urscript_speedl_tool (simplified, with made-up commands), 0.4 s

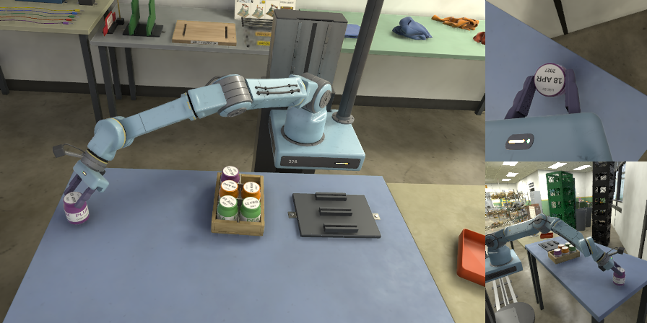R -401 723 730, -55 65 -53, -70 0 72, 48. Camera 803, 5 63 78, 100 -7 0

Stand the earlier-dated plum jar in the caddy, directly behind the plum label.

speedl(in_tool([0.025, -0.069, -0.188, 0.17, 0.00, -0.14]), a=5)
rq_move(122)
